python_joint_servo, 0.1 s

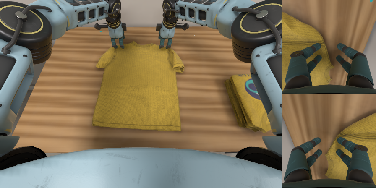R joints 99 7 -128 44 -66 57 33, 681 -121 35, 29 0 -96, -96 0 -29, 40, tips 18 -28 130, 19 28 131, -19 28 131, -19 -28 131. L joints 98 7 -124 44 -70 59 34, 681 117 35, 29 0 -96, 96 0 29, 40, tips 19 28 131, 19 -28 131, -19 -28 131, -19 28 131. Torso joints 613. Base. Head 0 62. Camera 120 0 494, 47 0 -88, 0 -100 0
right.servo_j([1.722, 0.116, -2.227, 0.773, -1.154, 1.001, 0.580])
right.gripper.move(0.040)
right.move_thumb(0.018, -0.028, 0.130)
right.move_index(0.019, 0.028, 0.131)
right.move_middle(-0.019, 0.028, 0.131)
right.move_ring(-0.019, -0.028, 0.131)
left.servo_j([1.702, 0.116, -2.172, 0.763, -1.214, 1.024, 0.600])
left.gripper.move(0.040)
left.move_thumb(0.019, 0.028, 0.131)
left.move_index(0.019, -0.028, 0.131)
left.move_middle(-0.019, -0.028, 0.131)
left.move_ring(-0.019, 0.028, 0.131)
torso.move(0.613)
base.move(0.000, 0.000, 0.000)
head.move(0.001, 1.082)

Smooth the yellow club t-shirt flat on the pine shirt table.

right.servo_j([1.780, 0.146, -2.229, 0.830, -1.171, 0.989, 0.603])
right.move_thumb(0.018, -0.027, 0.130)
left.servo_j([1.760, 0.148, -2.172, 0.821, -1.230, 1.015, 0.622])
